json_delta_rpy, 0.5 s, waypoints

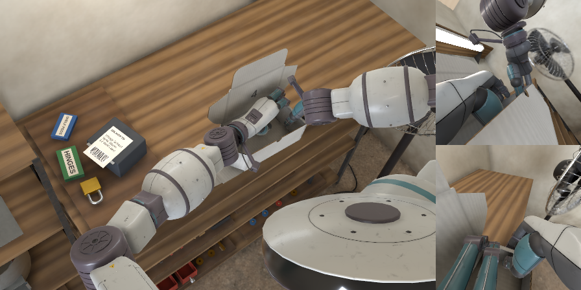R 505 -527 900, 40 22 -89, -6 -96 -26, 4, tips 21 40 151, 28 63 153, 6 64 152. L 543 -481 920, 12 -67 -74, -9 73 -68, 65, tips 21 -20 153, 30 -105 155, 6 -107 154. Base. Camera 26 310 2158, 37 -40 -84, -68 -74 5

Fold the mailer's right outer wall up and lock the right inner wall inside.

{"right": {"position": {"x": 0.5, "y": 0.1, "z": -1.9}, "rotation": {"roll": -0.4, "pitch": 0.3, "yaw": 0.0}, "grip": 0.00, "thumb": {"thumb_x": 2.1, "thumb_y": 9.4, "thumb_z": -2.7}, "index": {"index_x": 0.9, "index_y": -5.0, "index_z": -1.8}, "middle": {"middle_x": 0.6, "middle_y": 1.8, "middle_z": 0.3}}, "left": {"position": {"x": 0.9, "y": -1.0, "z": 14.7}, "rotation": {"roll": 3.4, "pitch": 1.4, "yaw": 0.1}, "grip": 0.54, "thumb": {"thumb_x": 0.1, "thumb_y": 4.5, "thumb_z": 0.0}, "index": {"index_x": 0.0, "index_y": 6.0, "index_z": 0.0}, "middle": {"middle_x": 0.0, "middle_y": 5.9, "middle_z": 0.1}}}
